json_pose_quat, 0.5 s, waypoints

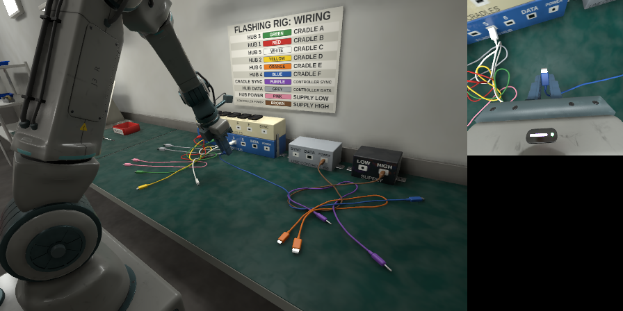R 564 104 77, 38 -6 -92, -17 -99 0, 15. Base. Camera 22 -413 382, 68 61 -40, 64 -77 -9
{"arm": {"position": [0.564, 0.104, 0.077], "rotation": [0.015, 0.977, -0.082, 0.198], "gripper": 0.015}, "base": [0.000, 0.000, 0.000]}

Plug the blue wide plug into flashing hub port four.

{"arm": {"position": [0.610, 0.226, 0.067], "rotation": [-0.002, 0.976, -0.003, 0.216], "gripper": 0.000}}
